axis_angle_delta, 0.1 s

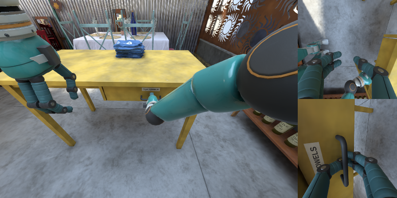R 636 -14 675, 90 4 -44, -44 -1 -90, 0, tips 0 0 141, 12 2 144, -12 1 144. L 389 211 879, 8 1 -100, 100 0 8, 29, tips 0 24 146, 12 -22 147, -12 -22 147. Base. Head 0 40. Camera 193 0 1049, 77 0 -64, 0 -100 0

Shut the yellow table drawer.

right position: -0.2 0.1 0.4; rotation: -0.04 -0.79 0.61 0.8; thumb: 0.0 1.5 -1.0; index: 0.0 -1.6 -0.7; middle: 0.0 -1.4 -0.8
left position: 0.0 0.0 0.0; gripper: 2.9; thumb: 0.0 0.0 0.0; index: 0.0 0.0 0.0; middle: 0.0 0.0 0.0
base: 0.0 0.0 0.0
head: 0.0 -0.2
